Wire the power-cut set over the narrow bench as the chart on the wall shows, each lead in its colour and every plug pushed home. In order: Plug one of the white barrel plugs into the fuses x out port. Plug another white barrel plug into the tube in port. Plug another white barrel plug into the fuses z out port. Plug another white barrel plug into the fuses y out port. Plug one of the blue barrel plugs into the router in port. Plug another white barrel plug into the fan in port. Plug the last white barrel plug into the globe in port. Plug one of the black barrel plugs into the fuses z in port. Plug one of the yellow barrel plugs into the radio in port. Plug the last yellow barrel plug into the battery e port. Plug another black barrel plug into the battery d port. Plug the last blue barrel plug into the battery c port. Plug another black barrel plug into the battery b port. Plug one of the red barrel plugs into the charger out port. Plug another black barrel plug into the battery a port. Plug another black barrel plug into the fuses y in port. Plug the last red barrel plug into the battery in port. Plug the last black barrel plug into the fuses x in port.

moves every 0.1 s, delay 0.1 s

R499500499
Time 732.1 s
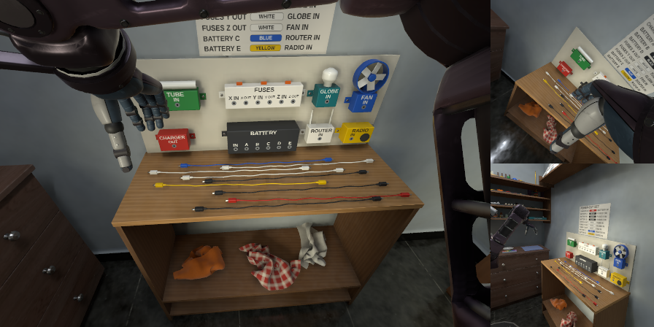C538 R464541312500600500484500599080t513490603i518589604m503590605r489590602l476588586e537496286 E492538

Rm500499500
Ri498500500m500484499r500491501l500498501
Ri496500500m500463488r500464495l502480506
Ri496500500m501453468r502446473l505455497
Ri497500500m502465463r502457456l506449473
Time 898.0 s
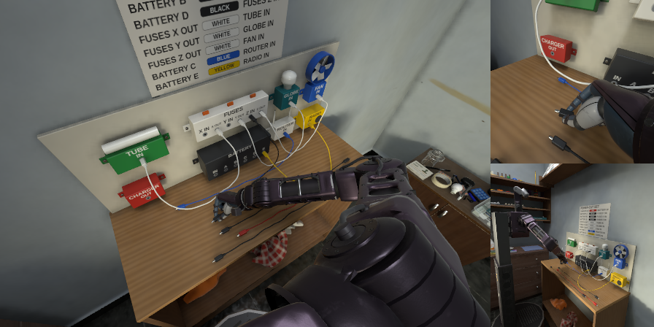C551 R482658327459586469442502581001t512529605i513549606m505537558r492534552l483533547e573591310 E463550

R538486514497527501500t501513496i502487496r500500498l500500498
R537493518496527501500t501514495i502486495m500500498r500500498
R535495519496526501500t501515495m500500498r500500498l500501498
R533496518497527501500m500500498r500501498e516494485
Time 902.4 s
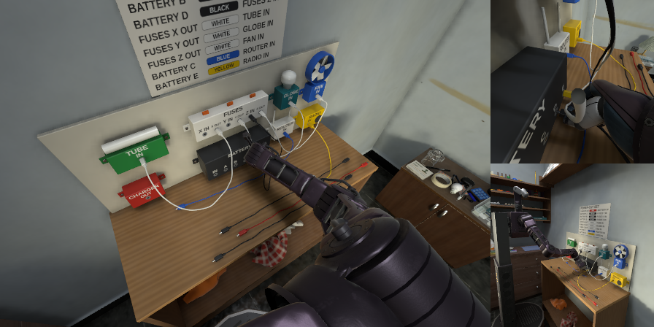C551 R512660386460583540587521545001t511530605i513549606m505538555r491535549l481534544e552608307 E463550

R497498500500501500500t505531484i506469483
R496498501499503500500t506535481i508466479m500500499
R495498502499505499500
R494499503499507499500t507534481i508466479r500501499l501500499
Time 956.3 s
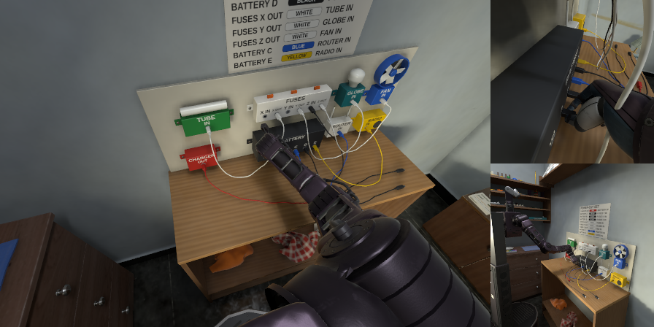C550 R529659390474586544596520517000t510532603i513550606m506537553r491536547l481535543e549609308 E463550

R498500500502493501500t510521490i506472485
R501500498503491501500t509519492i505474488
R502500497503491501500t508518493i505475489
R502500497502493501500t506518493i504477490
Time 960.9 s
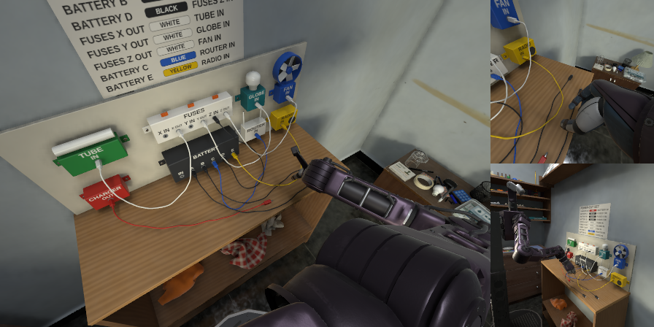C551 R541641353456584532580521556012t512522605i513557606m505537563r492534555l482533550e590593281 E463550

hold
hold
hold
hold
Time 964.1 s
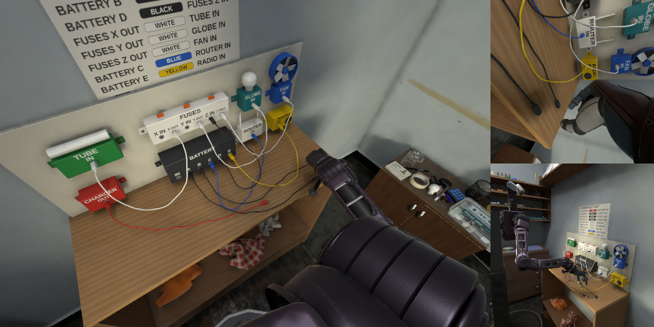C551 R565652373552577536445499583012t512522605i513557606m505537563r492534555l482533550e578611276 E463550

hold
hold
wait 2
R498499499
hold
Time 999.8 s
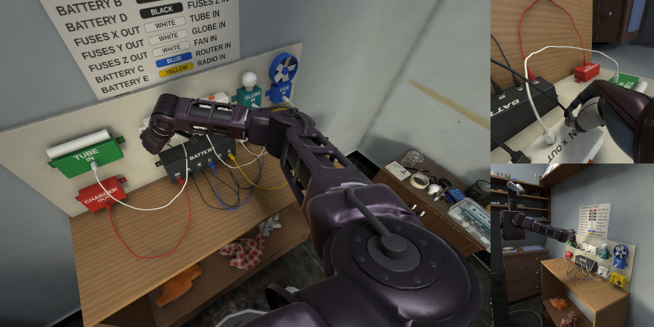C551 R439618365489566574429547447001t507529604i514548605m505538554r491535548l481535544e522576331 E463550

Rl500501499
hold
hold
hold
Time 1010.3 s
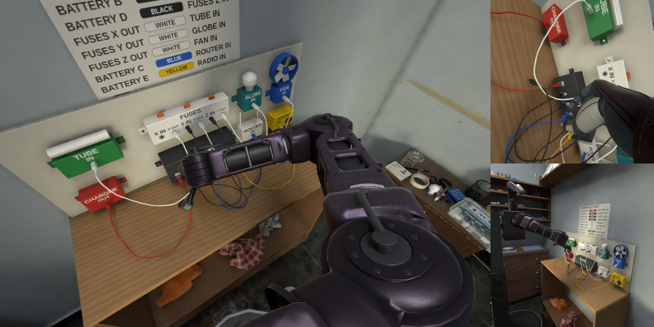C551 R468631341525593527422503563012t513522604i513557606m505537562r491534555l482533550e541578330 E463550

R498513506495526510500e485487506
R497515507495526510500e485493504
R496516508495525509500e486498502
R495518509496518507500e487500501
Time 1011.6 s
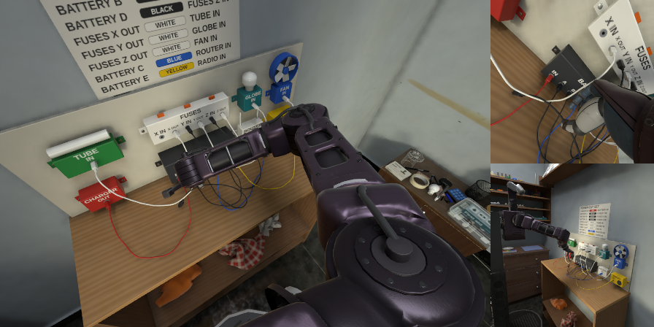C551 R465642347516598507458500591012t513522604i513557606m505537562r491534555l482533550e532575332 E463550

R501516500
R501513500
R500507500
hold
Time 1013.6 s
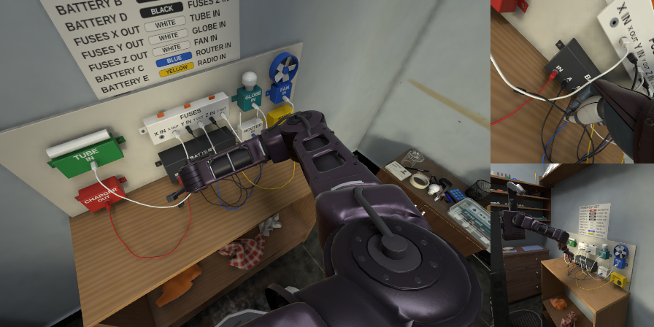C551 R466648347515599507458500591000t512534606i514545606m505537562r491534555l482533550e531578331 E463550

Rt502515494i503485494m500500497r500500498l501500498
R500495498i503485494
R499487498m500500497r500500498l500500498
R498479497r500500498l500500498e500487504
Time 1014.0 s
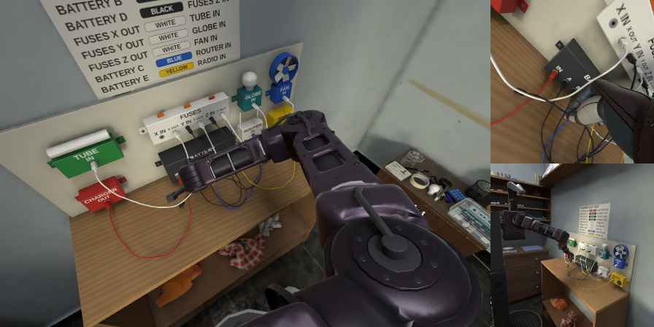C551 R466645347515599507458500591000t512535605i514542605m505537558r492534553l482533547e532577331 E463550

R498476497m500500497r500500498e498480506
R499480497500500499500r500500498l500500498e497482505
Rm500500497r500500498e498490503
R500497498r500500498l500501498
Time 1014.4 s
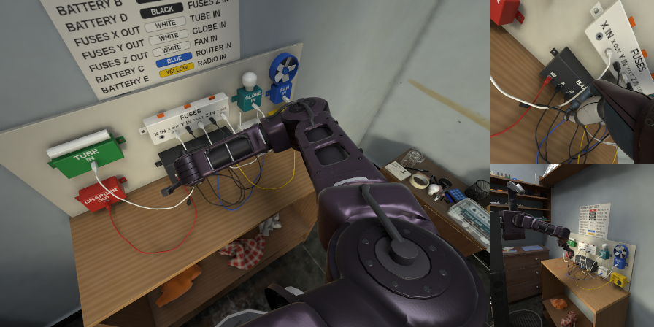C551 R465639347516598507458500591000t512535605i514543605m506537556r492534551l482533545e531571333 E463550

Rm500500498r500500498
Rm500501498r500501498l500501498
Rr500501498
Rl500501499
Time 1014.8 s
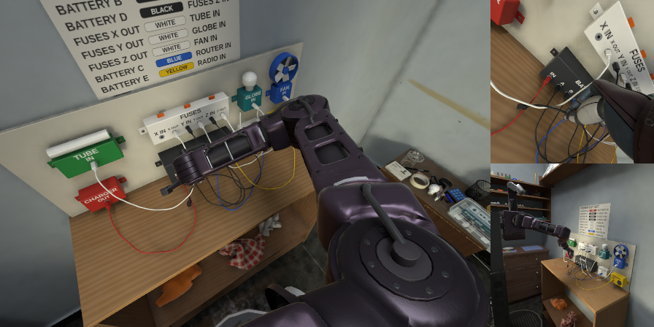C551 R465639346516598507458500591000t512535605i514542605m506538553r492535548l482535543e531570333 E463550

R498498499r500501499
R491492500e491491502
R482484501e483484503
R476476500e477475504
R476471498500499500500e475470503
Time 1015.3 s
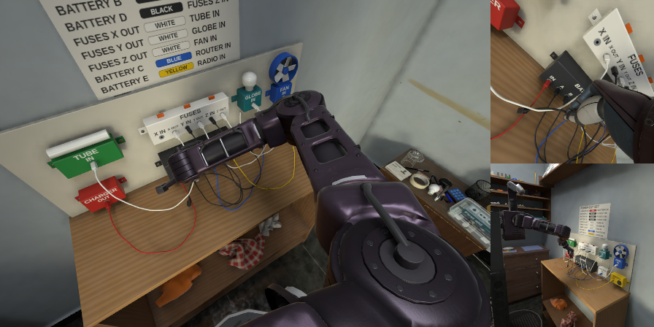C551 R460634347516598507458501591000t512535605i514542605m506538553r492536547l482535543e525565334 E463550

R480466496500498500500e479464502
R485465492500498500500e484461501
R492468482500498500500
R498475473500498500500e491465498
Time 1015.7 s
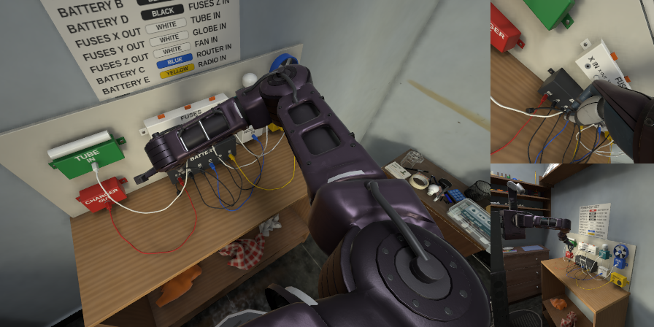C551 R453621344516598508455500590000t512535605i514542605m506538553r492536547l482535543e519551334 E463550

R505484467500498500500e489465496
R509495464501498500500e487469495
R510504462500498500500e484480494
R510510464e480485493
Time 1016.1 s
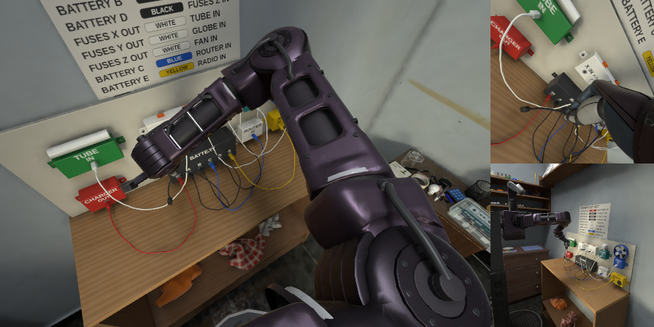C551 R456618332515599509453499588000t512535605i514542605m506538553r492536547l482535543e513540332 E463550

R508513470e479490493
R506513477e480494493
R503508486e488497496
hold
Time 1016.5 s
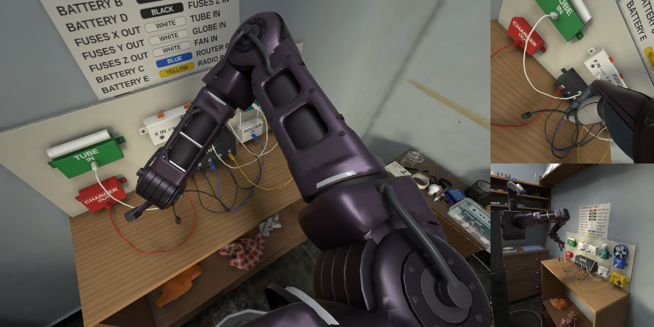C551 R460623321515599508453500588000t512535605i514542605m506538553r492536547l482535543e506537329 E463550

hold
hold
R499500499500499500500
hold
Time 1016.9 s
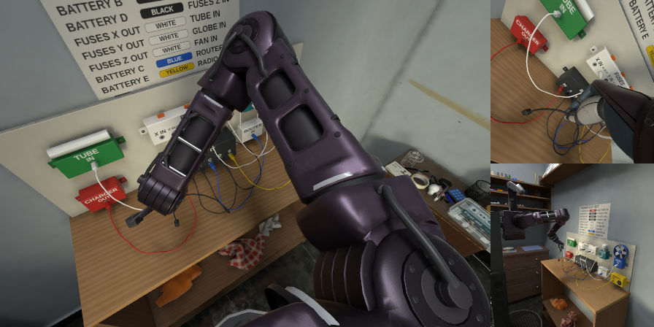C551 R460623321515599508452500588000t512535605i514542605m506538553r492536547l482535543e506537329 E463550

hold
hold
hold
hold
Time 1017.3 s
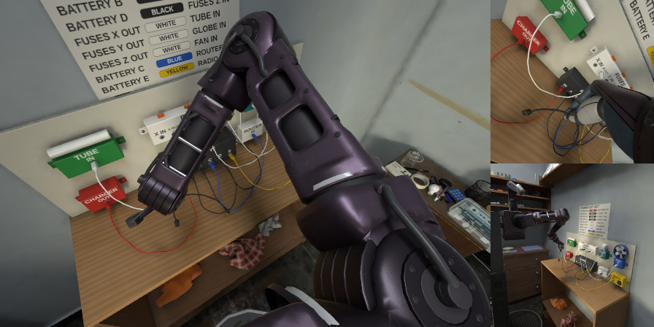C551 R460623321515599508452500588000t512535605i514542605m506538553r492536547l482535543e506537329 E463550

hold
hold
R491507497
R481514496
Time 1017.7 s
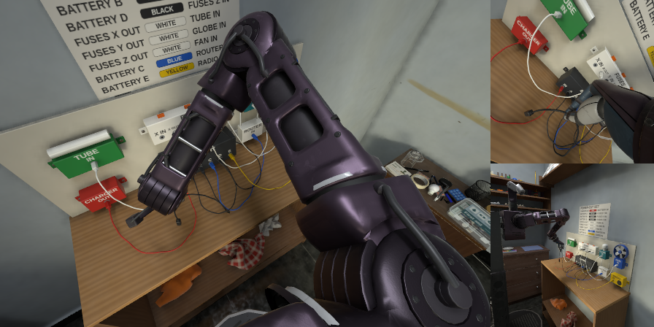C551 R459624321515599508452500588000t512535605i514542605m506538553r492536547l482535543e505538329 E463550

R473521496500500501500
R472523497499499503500
R477527500498499504500e486522496
R485530503498499504500e492522498
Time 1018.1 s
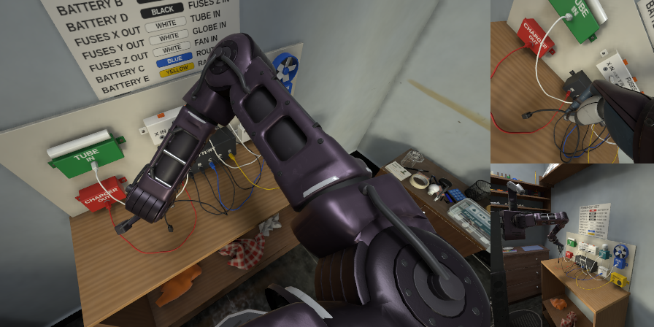C551 R449634320512599507451500587000t512535605i514542605m506538553r492536547l482535543e498547327 E463550

R498532508498498504500
R511530512498498504500e519528508
R520528515498498505500e536531513
R524525516498499505500e542533512
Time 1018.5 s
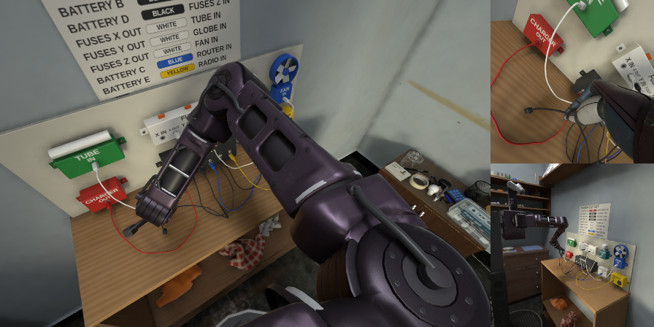C551 R450645324508600504450501586000t512535605i514542605m506538553r492536547l482535543e503557329 E463550

R524526515498499504500e543535508
R522528514499499504500e542534504
R518530512499499503500e533533499
R515531510499499503500
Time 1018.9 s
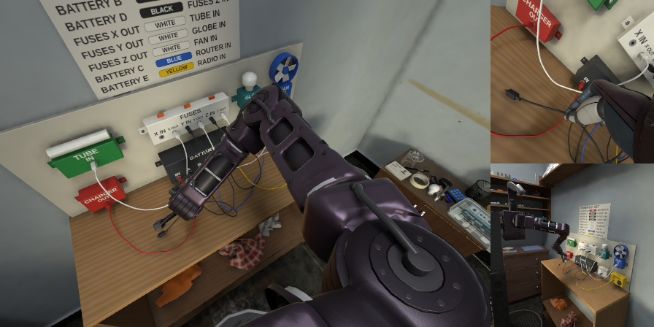C551 R459657331502600501448500585000t512535605i514542605m506538553r492536547l482535543e518570332 E463550

R511528507e516523495
R508522505e513520495
R505513503e509514496
hold
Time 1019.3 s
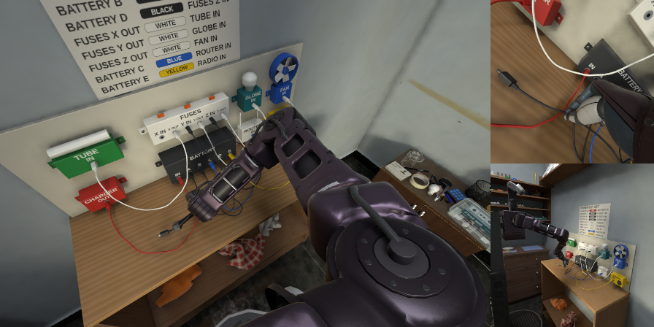C551 R462666334501600500448500585000t512535605i514542605m506538553r492536547l482535543e524578330 E463550

R500500499
hold
hold
hold
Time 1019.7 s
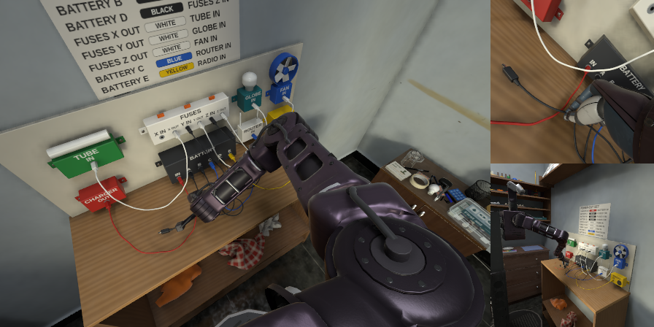C551 R462666334500600500448500585000t512535605i514542605m506538553r492536547l482535543e524579330 E463550

hold
Rt502512496i502489496
Rt501502498i500499499m500499504r500499503l500500502
Rt501491499i499510500m500498507r500498507l501497504
Rt500488499i498517501m500500505l501498506
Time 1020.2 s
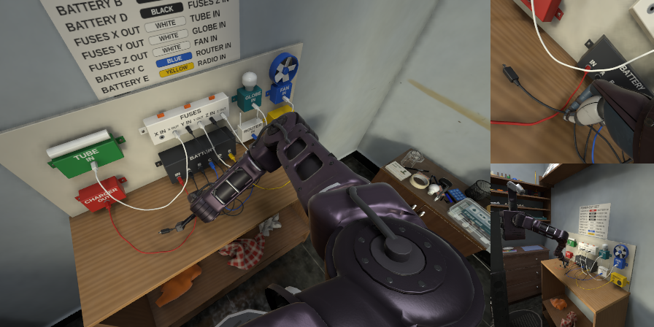C551 R462666334500600500448500585000t512532605i514544606m506536557r492534550l482534545e524579330 E463550

Rt500488499i498517499m500500505
Rt500493500i499508499m500500502r500500502l500500503
Rm500500502
Ri500498500m500500502r500500501
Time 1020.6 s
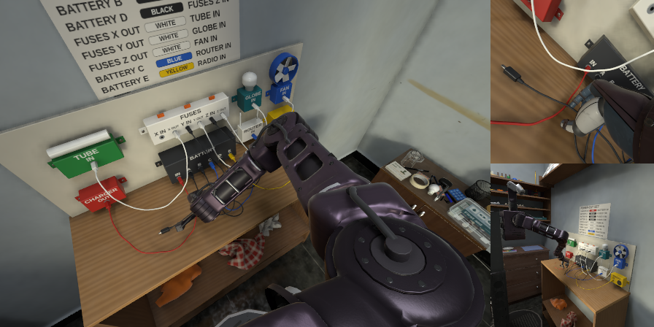C551 R462666334500600500448500585013t513521604i513557605m506536562r492534555l482533550e524579330 E463550

Rt500501500
hold
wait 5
R500486498499500502500
R501473498498500504500
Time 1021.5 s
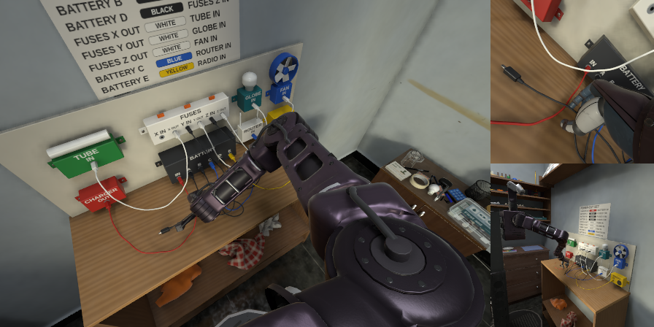C551 R462663333499600500448500585011t513522604i513557605m506536563r492534555l482533550e525578330 E463550

R503465498494501512500
R506466496489501519500e543484504
R507467495486502524500e550486500
R507468494486502524500
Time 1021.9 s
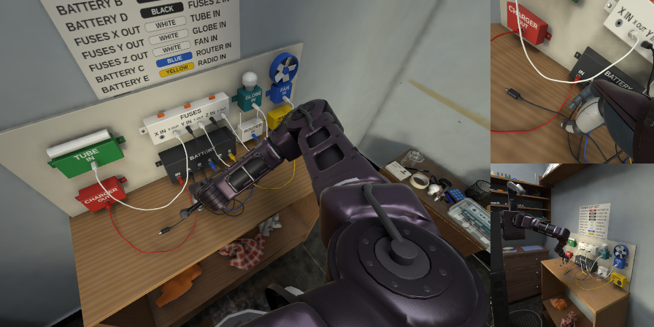C551 R463651332478597487449500586011t513522604i513557605m506536563r492534555l482533550e540571332 E463550

R506471495489501521500
R505476495492501516500
R503485496495501509500
hold
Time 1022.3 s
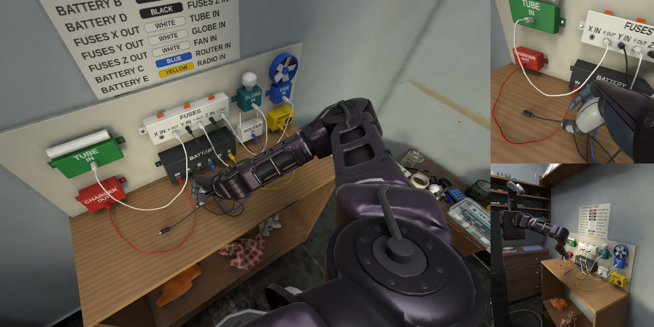C551 R465641330457587476451500587011t513522604i513557605m506536563r492534555l482533550e553570330 E463550

hold
hold
hold
hold
B500501500
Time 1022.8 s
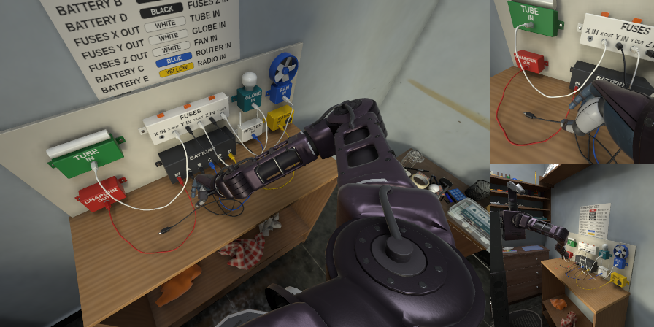C551 R465641330456587475451500587011t513522604i513557605m506536563r492534555l482533550e553570330 E463550

B501507496
B504518489
B507531481
B510543474
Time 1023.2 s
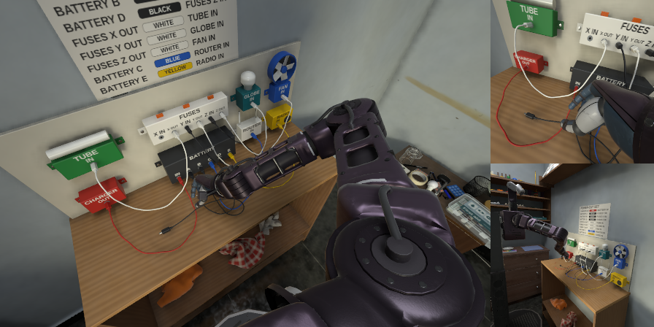C551 R464641330456586475451500587011t513522604i513557605m506536563r492534555l482533550e551570329 E463550

B512553468
B514559464
B515563461
B515563461
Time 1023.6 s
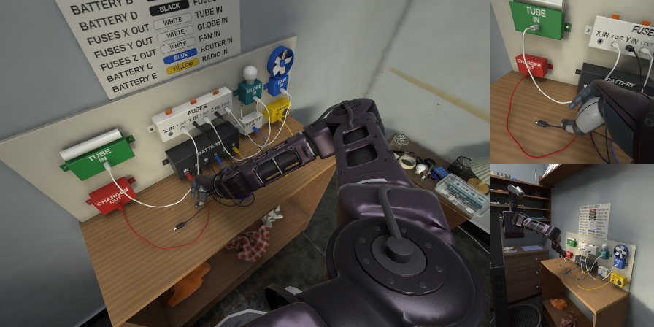C551 R465641330456587476451500587011t513522604i513557605m506536563r492534555l482533550e554570332 E463550

B515561462
B513555466
B511547471
B508537478
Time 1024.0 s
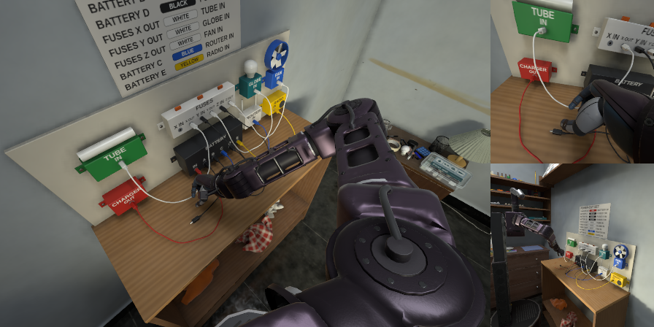C551 R465641331457587476451500587011t513522604i513557605m506536563r492534555l482533550e554570330 E463550

B505525485
B502511493
hold
hold
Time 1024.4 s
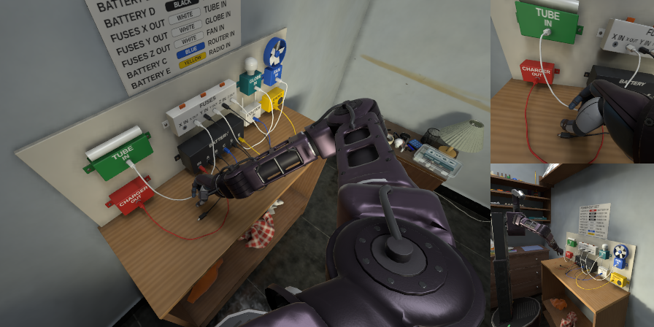C551 R465641330456587476451500587011t513522604i513557605m506536563r492534555l482533550e553570330 E463550

hold
hold
hold
R501514502500497500500
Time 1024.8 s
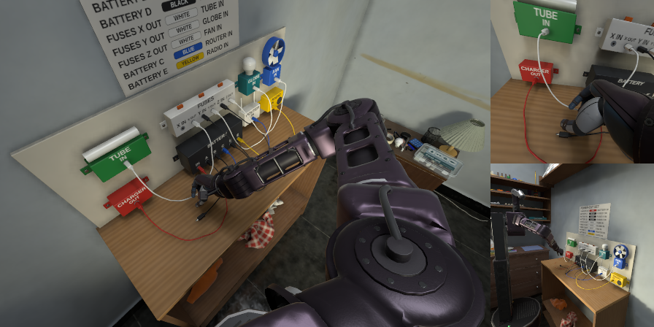C551 R465641330456587476451500587011t513522604i513557605m506536563r492534555l482533550e553570330 E463550

R504529507500493500500
R505541511500485500500
R504543512500479500500
R504538509500483499500
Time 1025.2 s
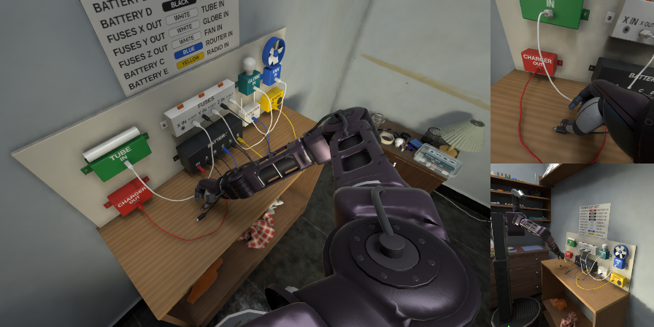C551 R467658334463586466433500574011t513522604i513557605m506536563r492534555l482533550e550576329 E463550

R504529506501491499500
R502517503501497500500
hold
R500500499500500500500
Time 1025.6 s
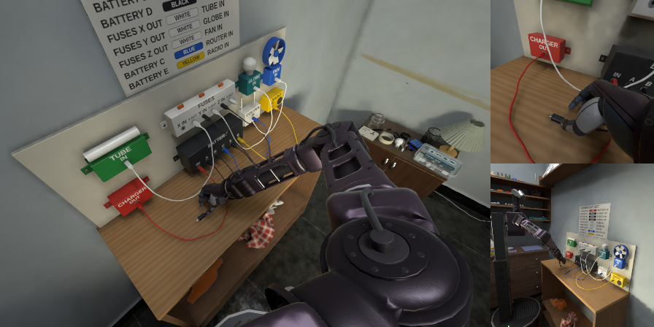C551 R467664336465587465429500571011t513522604i513557605m506536563r492534555l482533550e548581327 E463550

R500499499
hold
hold
R496509496
R493517493
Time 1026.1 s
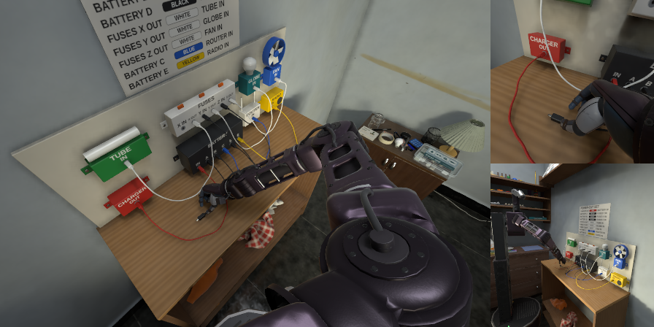C551 R467665336465587465429500571011t513522604i513557605m506536563r492534555l482533550e548582327 E463550

R493519492
R495513494t500504500i500496500
R497508496
R498505497i500496500
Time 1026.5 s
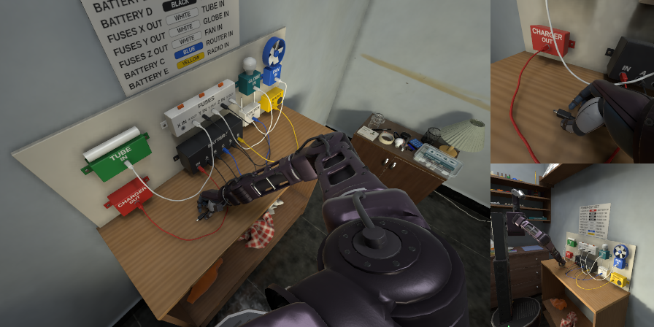C551 R465671333465587465429500571007t513525604i513554605m506536563r492534555l482533550e546588325 E463550

Rt500503500i501496500
Rt500503500i501496500
Rt500503500i501496500
Rt500504500i500496500
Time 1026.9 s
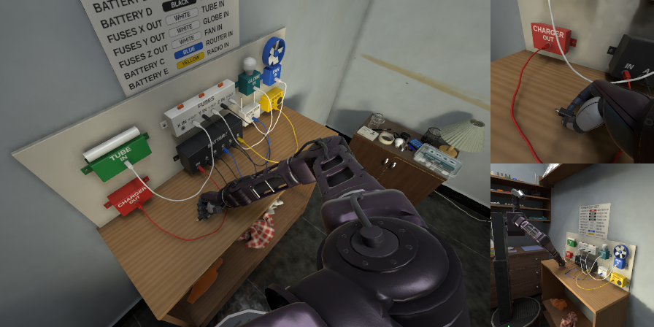C551 R465671333465587465429500571003t513527604i514550605m506536563r492534555l482533550e545589324 E463550

Rt500501499i500498499
R499493499500501500500t500506498i500494498m500500498r500500499l500500499
R499481499500502500500t500510497i501491497m500500497r500500497l500500498
R500466500499507501500t500506498i501495498e509473511
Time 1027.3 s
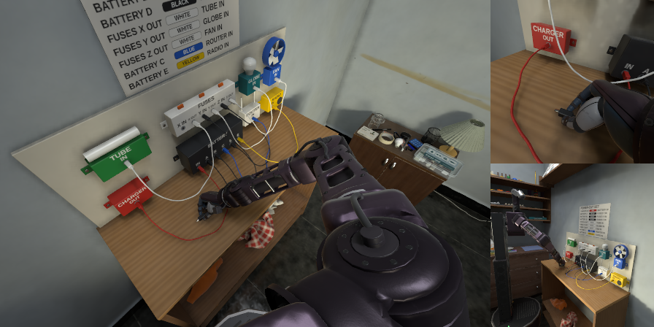C551 R465668333464587465430500572002t513528604i513549605m506537561r492534554l482533549e546586325 E463550

R501454500498513501500t501504499i501497499m500500497l501500498e515467511
R504448500497519501500t501504499i501496499m500500497r500500498l501500498e519467508
R507448501496523500500t501506498i501494498r500500498
R510451503496524501500t501507498i501493497m500500497r500500498l500500498
